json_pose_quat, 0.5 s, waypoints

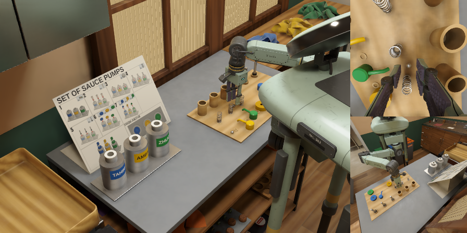R 641 -92 54, 0 0 -100, 100 6 0, 30. Base. Camera -486 831 1042, 70 -39 -60, -50 -86 -3
{"arm": {"position": [0.641, -0.092, 0.054], "rotation": [0.001, 0.684, 0.730, 0.001], "gripper": 0.030}, "base": [0.000, 0.000, 0.000]}

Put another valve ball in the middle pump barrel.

{"arm": {"position": [0.642, -0.094, 0.029]}}
